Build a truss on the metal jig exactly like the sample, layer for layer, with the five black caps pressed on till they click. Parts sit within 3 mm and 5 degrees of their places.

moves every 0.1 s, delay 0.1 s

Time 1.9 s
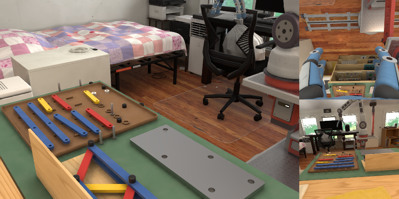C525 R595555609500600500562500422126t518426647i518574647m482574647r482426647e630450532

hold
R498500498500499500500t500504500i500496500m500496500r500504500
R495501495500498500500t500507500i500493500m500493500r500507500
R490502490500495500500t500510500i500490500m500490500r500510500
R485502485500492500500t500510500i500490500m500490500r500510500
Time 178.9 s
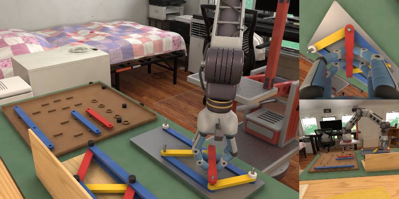C525 R545615407500600500401500515015t518486646i518516646m482516646r482485646e566512489

R500506500
R500505500
hold
R500500500
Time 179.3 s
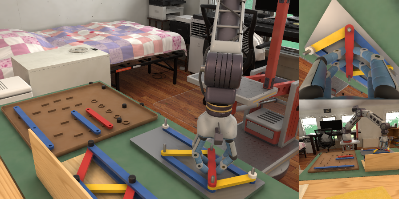C525 R545617407500600500401500515015t518486646i518516646m482516646r482485646e565513489

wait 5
Rt500509497i500486495m500488496r500512496
Rt500503499i500495499m500495499r500504499
Rt500499500i500501500m500501500r500499500
hold
Rt500499500
Ri500501500m500501500r500499500
Rt500498500i500502500m500502500r500498500
Rt500493500i500506500m500506500r500494500
Rt500494500i500505500m500505500r500495500
Ri500503500m500503500
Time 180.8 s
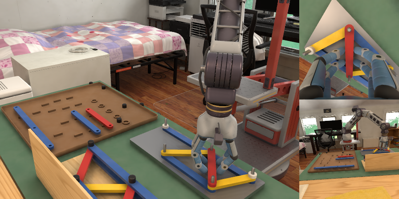C525 R545618407500600500401500515026t518479647i518522646m482521646r482480646e565513489

hold
Ri500499500
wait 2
R500495500
R500490501
R499484501500499500500
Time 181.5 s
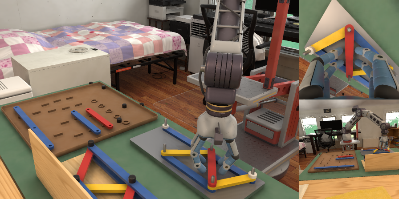C525 R545617407500600500401500515029t518477647i518522646m482522646r482477646e565513489

R497481503500498500500
R490481508500497500500
R482484515500495500500
R473489523500492500500
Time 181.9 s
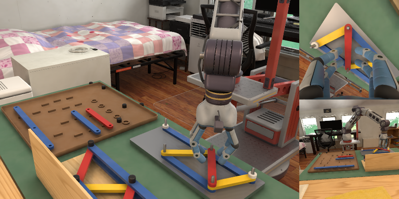C525 R542609409500600500401500511029t518477647i518522646m482522646r482477646e564507493

R467491528500490500500
R461494533501490500500
R458496536501489500500
R456498537500489500500
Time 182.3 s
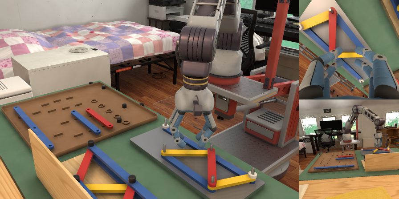C525 R530606420500600500400500499029t518477647i518522646m482522646r482477646e559502499

R456499538500489500500
R456499537500488500500
R457500537500488500500
R457500537500489500500
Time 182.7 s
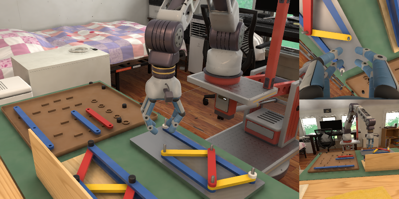C525 R512605436501600500402501482029t518477647i518522646m482522646r482477646e551497508

R457500538501489500500
R456500537501488501500
R456500537500488501500
R457501537500489500500
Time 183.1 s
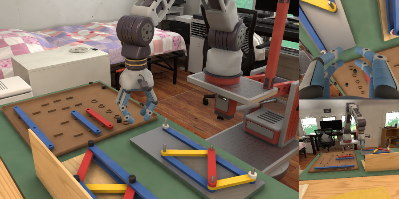C525 R494605452501600500406501466029t518477647i518522646m482522646r482477646e543495516

R457502538501489500500
R457505537501489500500
R459507535500489500500
R464510531500490500500
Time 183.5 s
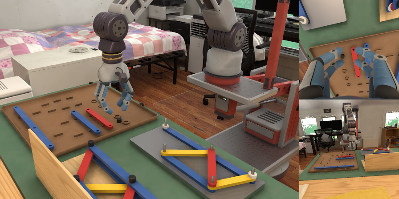C525 R476606468501600500413501451029t518477647i518522646m482522646r482477646e534496524

R471512525500491501500
R480516517500493501500
R489518510500495501500
R495516505
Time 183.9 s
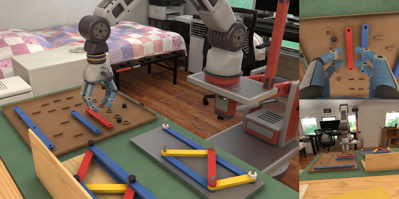C525 R463612479501600499421500439029t518477647i518522646m482522646r482477646e525500528

R499511501
hold
hold
R500500500
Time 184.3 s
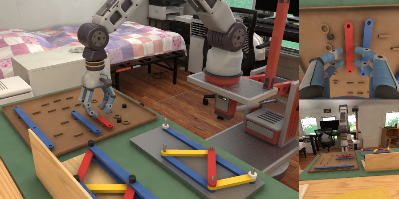C525 R462616480500600500421500438029t518477647i518522646m482522646r482477646e524501527

hold
R500500500
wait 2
R500504500
R500508500
R500512500
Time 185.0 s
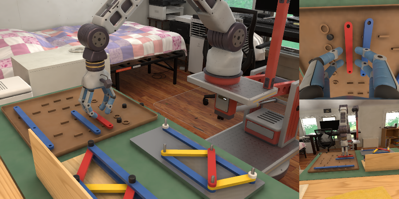C525 R462617480500600500421500438029t518477647i518522646m482522646r482477646e524502527

R500512500
R500510500
R500507500
R500504500
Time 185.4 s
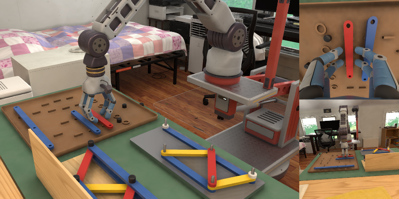C525 R462622480500600500421500438029t518477647i518522646m482522646r482477646e523504526

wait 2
Rt500502500i500499500m500499500r500501500
Rt500505500i500496500m500496500r500504500
Rt500505500
Rt500505500i500496500m500496500r500504500
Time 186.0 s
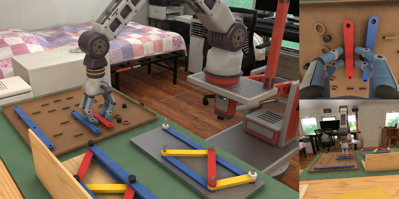C525 R462622480500600500421500438024t518480647i518520646m482521646r482479646e522504526

Rt500505500i500496500m500496500r500504500
Rt500505500i500496500m500496500r500504500
Rt500501499i500501500m500496500r500504500
Rt500500499m500501500r500501500
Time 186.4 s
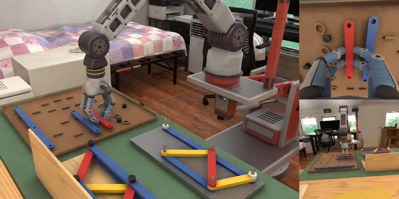C525 R462622480500600500421500438017t518484647i518518647m482517646r482483646e522504526

Rt500506498i500493498m500494498r500505498
Rt500511496i500486495m500488495r500511495
Rt500513495i500481493m500483493r500516493
hold
hold
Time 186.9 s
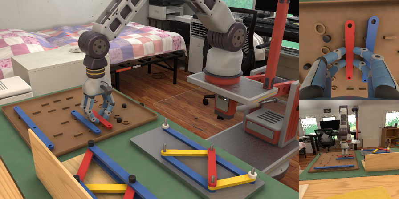C525 R462622480500600500421500438015t518486646i518517646m482516646r482485645e522504526

R500496500
R500491500500501500500
R501483499500502500500
R502478498500504500500
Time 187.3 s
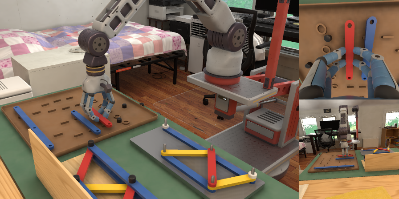C525 R462620480500600500421500439015t518486646i518517646m482516646r482485645e523503526

R507472495500507500500
R514470491500509500500
R524471484500511500500
R533477478501512499500
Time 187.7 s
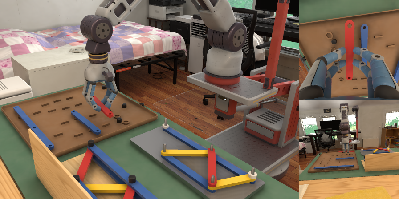C525 R466608477500600499415500448015t518486646i518517646m482516646r482485645e528498528

R540484474501513499500
R543489472500514500500
R545494470500514500500
R545497470500514500500
